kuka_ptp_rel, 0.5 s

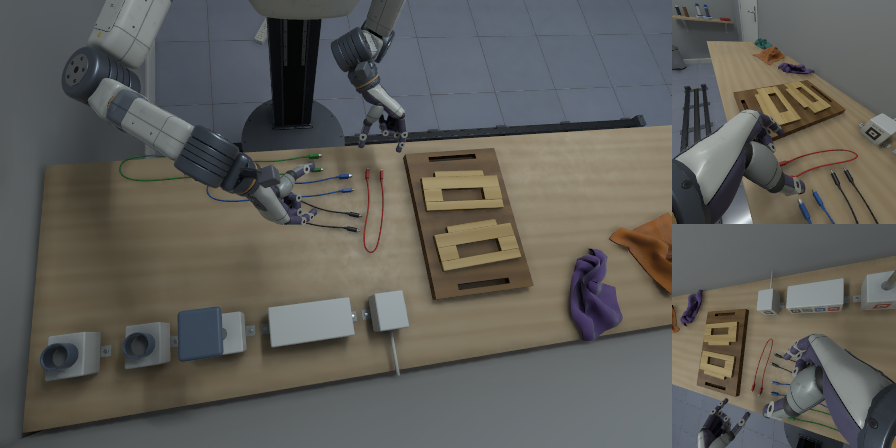R joints 65 34 -51 91 88 -79 80, 569 -42 255, -42 76 -49, 77 0 -64, 54, tips 15 -2 125, 15 90 125, 6 44 74, -10 40 66, -22 39 60. L joints -7 1 -35 139 -55 -100 101, 415 158 136, 67 -14 -73, -20 -98 0, 53, tips 15 2 125, 15 -90 125, 6 -44 74, -10 -41 66, -22 -39 60. Torso joints 707. Base. Camera 826 -111 907, -28 16 -95, 14 98 13

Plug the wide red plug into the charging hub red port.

R: PTP_REL {A1 -2.43, A2 0.08, A3 -0.52, A4 -0.32, A5 -1.24, A6 1.95, A7 -1.56}
R: GRIP(25.2)
R: SET_thumb({thumb_x 0.1, thumb_y 18.2, thumb_z 0.6})
R: SET_index({index_x 0.0, index_y -21.5, index_z 0.7})
L: PTP_REL {A1 -3.48, A2 1.66, A3 -0.47, A4 -0.90, A5 -0.35, A6 2.79, A7 3.82}
L: GRIP(25.2)
L: SET_thumb({thumb_x 0.1, thumb_y -18.2, thumb_z 0.6})
L: SET_index({index_x 0.0, index_y 21.5, index_z 0.7})
